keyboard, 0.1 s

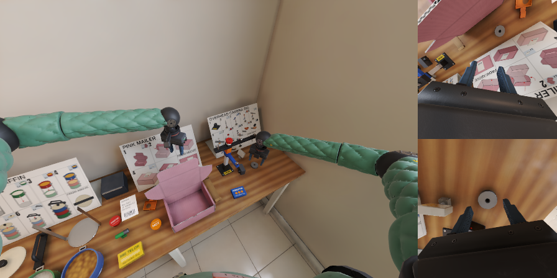R 312 808 630, 0 100 0, 84 0 -53, 68. L -164 583 518, 0 100 0, -95 0 30, 46. Base. Camera 863, 0 69 72, 100 0 0

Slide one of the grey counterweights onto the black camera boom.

R> f9
